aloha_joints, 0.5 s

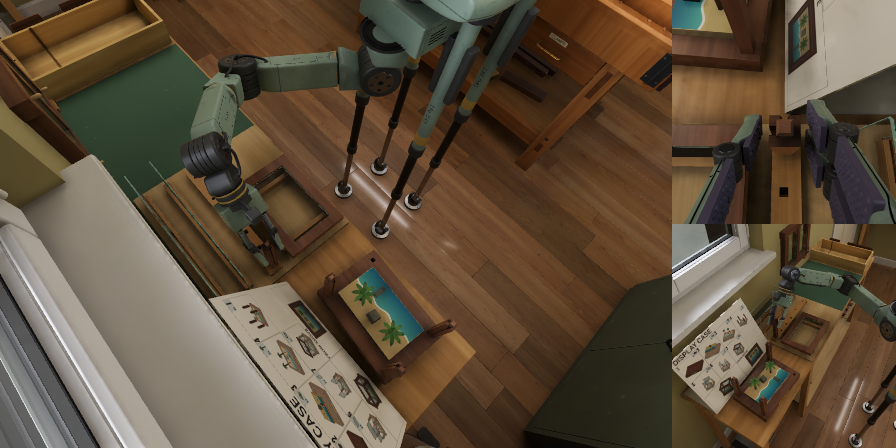R joints 37 86 -67 95 -71 82 -33, 738 212 133, -3 60 -80, 100 4 0, 36. Torso joints 601. Base. Camera 833 483 894, -30 -27 -91, -77 64 7
[0.650, 1.501, -1.167, 1.658, -1.244, 1.440, -0.573, 0.30, 0.601, 0.000, 0.000, 0.000]

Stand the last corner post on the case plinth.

[0.652, 1.492, -1.176, 1.660, -1.252, 1.433, -0.577, 0.00, 0.601, 0.000, 0.000, 0.000]
